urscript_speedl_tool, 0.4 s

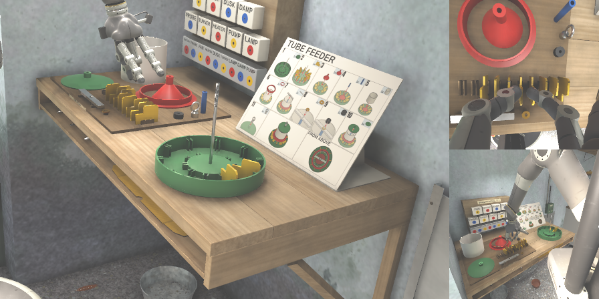R -223 475 1603, 27 96 2, 53 -14 -83, 7, tips 0 -16 176, 30 125 157, 0 14 178, -30 124 157. Camera 1433, 4 40 92, 100 -10 0

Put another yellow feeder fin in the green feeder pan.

speedl(in_tool([-0.064, -0.189, 0.007, -0.02, 0.05, 0.01]), a=5)
rq_move(243)
set_thumb([0.000, 0.000, 0.000])
set_index([0.000, 0.000, 0.000])
set_middle([0.000, 0.000, 0.000])
set_ring([0.000, 0.000, 0.000])
